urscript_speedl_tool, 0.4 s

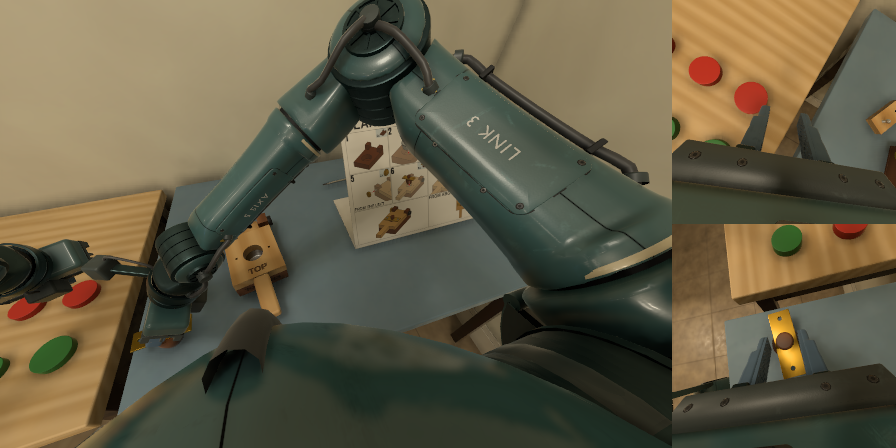R -303 400 125, -58 79 -18, -30 0 95, 36. L -478 375 216, -34 82 46, 80 0 59, 37. Base. Head -18 48. Camera 465, 0 74 67, 100 0 0

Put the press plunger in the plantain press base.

speedl(in_tool([0.001, 0.001, 0.017, 0.00, -0.01, 0.01]), a=5) # right
rq_move(172) # right
speedl(in_tool([0.000, 0.000, 0.000, 0.00, 0.00, 0.00]), a=5) # left
rq_move(170) # left
set_base([0.000, 0.000, 0.000])
set_head([0.00, 0.00])
